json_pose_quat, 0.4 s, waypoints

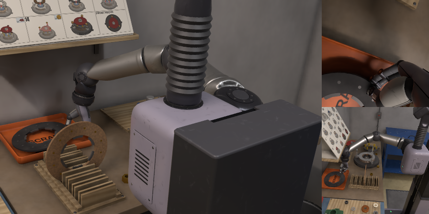R 637 -55 34, 37 63 -68, -35 -58 -73, 0, tips 12 37 100, 20 47 106, 5 47 106, -9 36 47. Base. Camera -454 466 676, 71 -57 -41, -60 -80 8
{"arm": {"position": [0.637, -0.055, 0.034], "rotation": [0.388, -0.883, 0.244, -0.104], "gripper": 0.000, "thumb": [0.012, 0.037, 0.100], "index": [0.020, 0.047, 0.106], "middle": [0.005, 0.047, 0.106], "ring": [-0.009, 0.036, 0.047]}, "base": [0.000, 0.000, 0.000]}

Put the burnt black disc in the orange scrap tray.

{"arm": {"position": [0.636, -0.056, 0.023], "rotation": [0.339, -0.902, 0.248, -0.096], "gripper": 0.001, "thumb": [0.012, 0.034, 0.102], "index": [0.021, 0.049, 0.106], "middle": [0.005, 0.049, 0.106]}}
